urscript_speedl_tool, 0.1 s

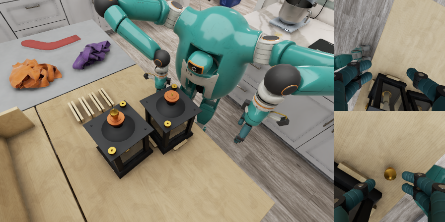R 11 697 611, 0 100 0, 21 0 98, 45, tips 0 -33 145, 12 29 146, -12 29 146. L 283 503 301, 0 100 0, -53 0 -85, 59, tips 0 38 145, 12 -38 147, -12 -37 147. Base. Camera 770, 5 80 59, 100 -7 0

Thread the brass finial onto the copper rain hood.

speedl(in_tool([-0.001, 0.009, 0.094, 0.00, 0.00, 0.00]), a=5) # right
rq_move(179) # right
set_thumb([0.000, 0.013, 0.006]) # right
set_index([0.000, -0.013, 0.006]) # right
set_middle([0.000, 0.000, 0.000]) # right
speedl(in_tool([0.000, 0.000, 0.000, 0.00, 0.00, 0.00]), a=5) # left
rq_move(135) # left
set_thumb([0.000, 0.000, 0.000]) # left
set_index([0.000, 0.000, 0.000]) # left
set_middle([0.000, 0.000, 0.000]) # left
set_base([0.000, 0.000, 0.00])
